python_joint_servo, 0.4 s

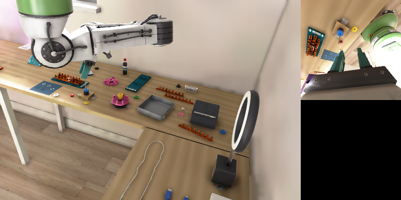R joints 27 93 -101 138 99 -65 -47, 581 234 158, -32 17 -93, -44 -90 -1, 40. Torso joints 389. Base. Camera 7 -635 684, 66 51 -55, 64 -76 7
arm.servo_j([0.478, 1.625, -1.762, 2.417, 1.731, -1.134, -0.820])
arm.gripper.move(0.040)
torso.move(0.389)
base.move(0.000, 0.000, 0.000)

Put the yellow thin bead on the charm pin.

arm.servo_j([0.442, 1.639, -1.805, 2.469, 1.680, -1.204, -0.983])
arm.gripper.move(0.041)
torso.move(0.387)
